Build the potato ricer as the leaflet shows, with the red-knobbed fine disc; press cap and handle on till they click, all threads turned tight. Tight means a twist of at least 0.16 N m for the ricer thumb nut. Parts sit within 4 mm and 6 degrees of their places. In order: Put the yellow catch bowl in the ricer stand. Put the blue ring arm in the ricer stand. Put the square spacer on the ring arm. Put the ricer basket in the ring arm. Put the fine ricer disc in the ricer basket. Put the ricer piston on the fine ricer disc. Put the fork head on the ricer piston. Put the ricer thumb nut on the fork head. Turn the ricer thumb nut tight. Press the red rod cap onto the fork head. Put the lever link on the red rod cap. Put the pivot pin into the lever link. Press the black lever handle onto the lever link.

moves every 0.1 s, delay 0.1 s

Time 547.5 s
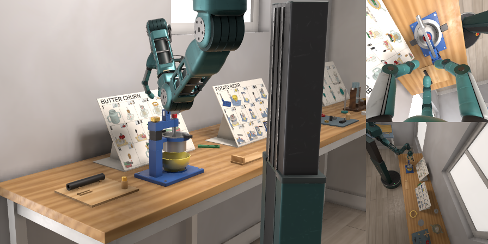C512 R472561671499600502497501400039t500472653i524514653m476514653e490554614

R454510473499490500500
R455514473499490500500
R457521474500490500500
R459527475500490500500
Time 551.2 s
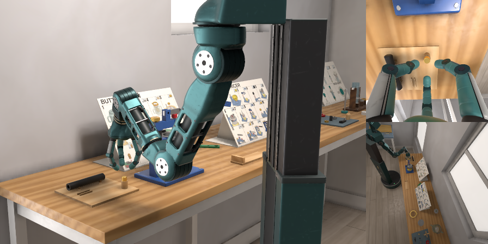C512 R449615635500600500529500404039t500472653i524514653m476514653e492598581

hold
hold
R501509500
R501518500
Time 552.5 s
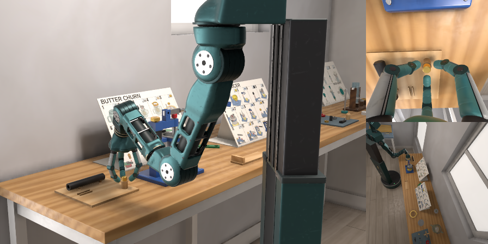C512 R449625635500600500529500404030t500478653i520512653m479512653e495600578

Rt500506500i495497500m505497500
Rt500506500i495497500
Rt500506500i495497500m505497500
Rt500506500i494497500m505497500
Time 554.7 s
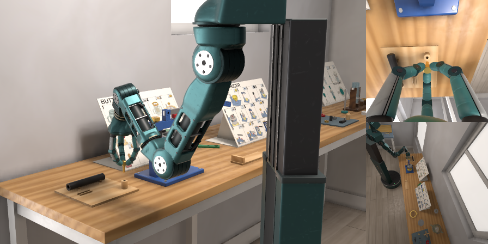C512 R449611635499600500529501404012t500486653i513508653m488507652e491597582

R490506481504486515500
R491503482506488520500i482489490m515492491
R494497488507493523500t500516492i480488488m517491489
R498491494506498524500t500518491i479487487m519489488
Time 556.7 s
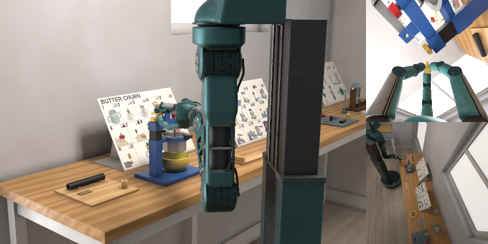C512 R484572653423506563440526424012t500487653i513508653m488507652e521607546

R528511525487505515500
R515513519488501509500
R505510510492500504500
Rt500513494i484490491m514493492
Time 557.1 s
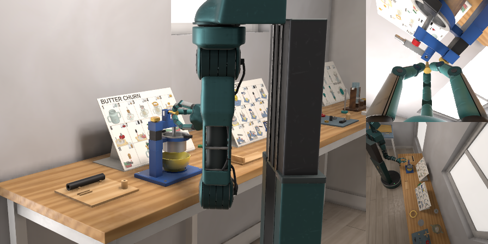C512 R495577662426503567433501426012t500487653i513508653m488507652e520607553

Ri484490491m514493492
R500500500500500500500i484489491m515493492
Ri483489490m515493492
Ri483489490m515493492
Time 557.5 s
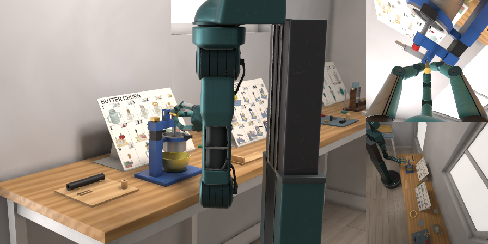C512 R495577662426503567433499426012t500486653i513508653m488507652e520607553

Ri483489490m515493492
R500500501i483489490m515493491
R501500502500499499500i483489490m515493491
R498500504i483489490m515493491
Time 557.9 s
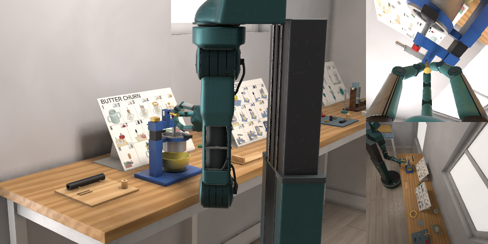C512 R495577663426503567433500426012t500486653i513508653m488507652e520607554

R495500505500499500500i483489490m515493492
R494500505i483489490m515493492
R495499505i483489490m515493492
R495499505i483489490m515493492
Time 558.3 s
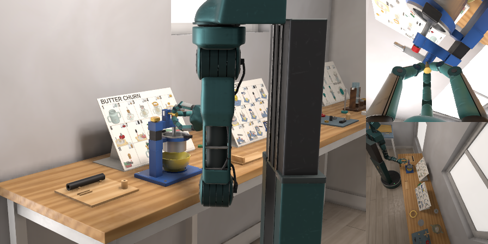C512 R493577665425504566434500425012t500486653i513508653m488507652e521607556

R495500504i483489490m515493492
Ri483489490m515493492
R499500501i483489490m515493492
Ri483489490m515493492
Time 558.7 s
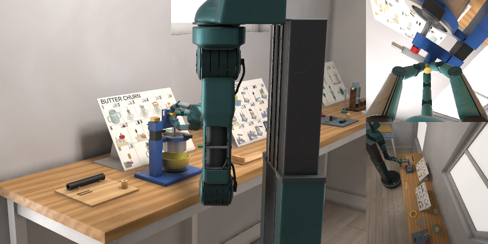C512 R491577666425504566434500425012t500486653i513508653m488507652e521607557

Rt501513493i484489490m515493492
R499500500t501513493i484489490m515493491
R497500503t501513493i484489490m515493491
R494500506t501513494i484489491m515493492
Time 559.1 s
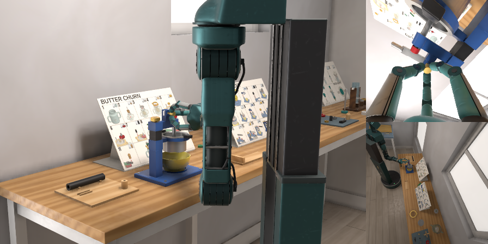C512 R491577667425504566434500425012t500486653i513508653m488507652e521607558

R493500506t501513494i484489490m515494492
R494500505t501513494i484489490m515494492
R497500503t501514493i484489490m515494492
Rt501513494i484489491m515494492
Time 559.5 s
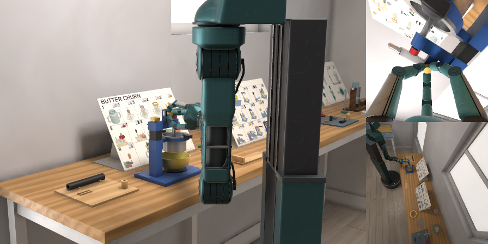C512 R489577669425504566434500425012t500486653i513508653m488507652e520607559

Rt501514493i483488490m516493491
Rt501513494i484489491m515494492
Rt501510495i488491493m511495494
Rt500503498i496497498m504498498
Rt500499500i501500500m499500500
Rt500499500i501501500
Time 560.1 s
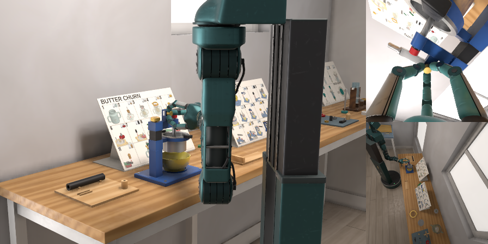C512 R489577668425504566434500425014t500485653i514508653m487508652e520607559

Rt500498500i502501500m499501500
Rt500498500i502501500m498501500
Rt500494500i505503500m495503500
Rt500493500i507504500m491505500
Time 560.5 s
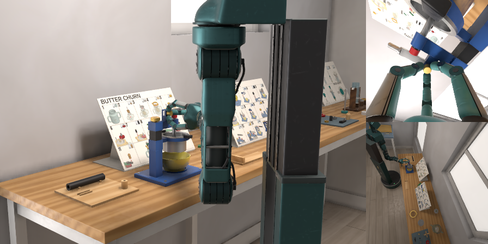C512 R489577669425504566434500425020t500482653i516509653m485509652e520607559

Rt500494499i507504499m491505500
Ri506503499m496502500
Rt500499499i503502499m501500500
Ri499499500
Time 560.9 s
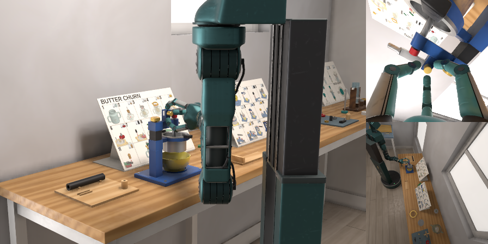C512 R488577669425504566434500425034t500476652i523513652m479512652e520607560

R500500500
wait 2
R509499490501500500500
R516496480503499499500t500496500i503502500m496502500
R505489471510498495500t500491500i508504500m492505500
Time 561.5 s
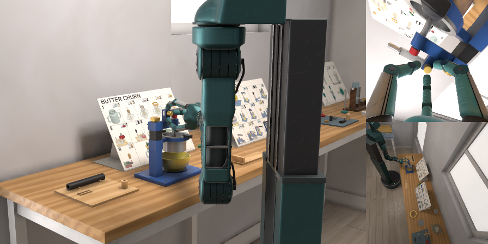C512 R491577666425503566434501425031t500476652i521512652m480512652e521607556

R485481466517497491500t500486500i512507500m487507500
R468480466519498490500t500485500i513508500m486508500
R461483471518499491500
R459489476513499493500m495503500
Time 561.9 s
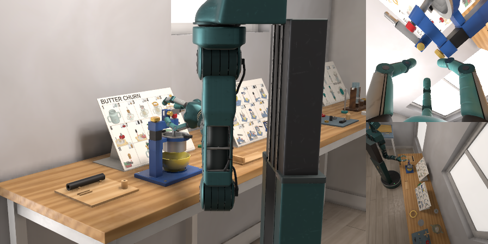C512 R484570653423498564438526426062t500460652i533519652m466519652e522607544

R461493480507499494500
R460497483503499494500
R455502484498500491500
R452508486493500488500
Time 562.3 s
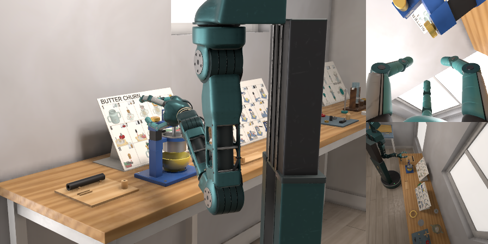C512 R467568644422500563442538428068t500457652i537521652m464521652e526607544

R452512490488500486500
R455518494485499483500
R460520496483498482500
R465522497483498481500
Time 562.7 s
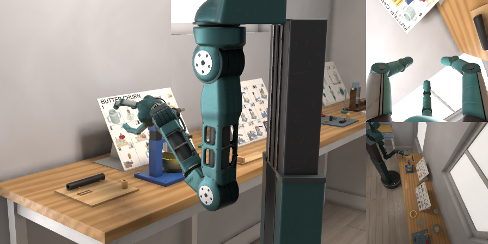C512 R447574640425527561450537422068t500457652i537521652m464521652e516607558

R469523499484498481500
R471524501484498480500
R474524503484499480500
R475525503485499480500
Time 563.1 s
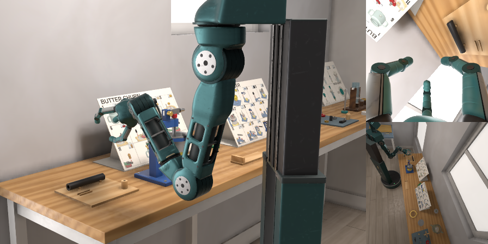C512 R434585640437560549461530413068t500457652i537521652m464521652e498603570

R476526504485498481500
R477527505485498481500
R479528506486498480500
R479530506486498480500
